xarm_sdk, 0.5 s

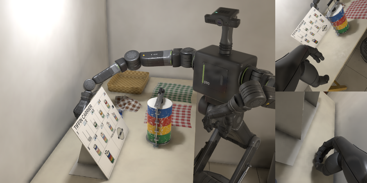R 585 -497 34, 0 0 -100, 89 45 0, 18, tips 15 29 124, 24 62 125, 6 63 125, -10 41 57, -22 41 52. L 474 290 323, 0 0 -100, -18 98 0, 45, tips 15 -17 124, 24 -77 126, 6 -77 125, -10 -40 66, -22 -39 60. Base. Camera 1332 786 954, -60 -67 -44, -74 67 0
right.set_servo_cartesian([584.9, -496.6, 34.5, 179.9, 0.0, 116.6])
right.set_gripper_position(159)
right.move_thumb(15.0, 29.5, 124.1)
right.move_index(23.9, 62.2, 125.4)
right.move_middle(6.0, 62.6, 125.1)
right.move_ring(-9.6, 41.3, 57.0)
right.move_little(-21.5, 40.9, 52.2)
left.set_servo_cartesian([474.4, 290.5, 323.1, 180.0, -0.2, -169.9])
left.set_gripper_position(398)
left.move_thumb(14.8, -16.8, 124.5)
left.move_index(23.6, -76.5, 125.7)
left.move_middle(6.2, -76.9, 125.3)
left.move_ring(-9.9, -40.0, 66.3)
left.move_little(-21.6, -38.8, 59.8)
base.move(0.0, 0.0, 0.0)

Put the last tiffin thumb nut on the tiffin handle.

right.set_servo_cartesian([499.7, -530.8, 87.5, 179.9, 0.1, 116.0])
right.set_gripper_position(30)
right.move_thumb(16.0, 43.4, 119.6)
right.move_index(22.8, 55.4, 123.4)
right.move_middle(6.3, 55.7, 122.9)
right.move_ring(-10.6, 42.2, 56.3)
right.move_little(-21.5, 41.8, 50.4)
left.set_servo_cartesian([473.6, 290.0, 323.6, 180.0, -0.1, -169.9])
left.set_gripper_position(403)
left.move_thumb(15.1, -16.2, 124.0)
left.move_index(23.5, -76.7, 125.7)
left.move_middle(6.8, -76.7, 125.4)
left.move_ring(-9.9, -40.0, 66.1)
left.move_little(-21.4, -38.8, 59.8)
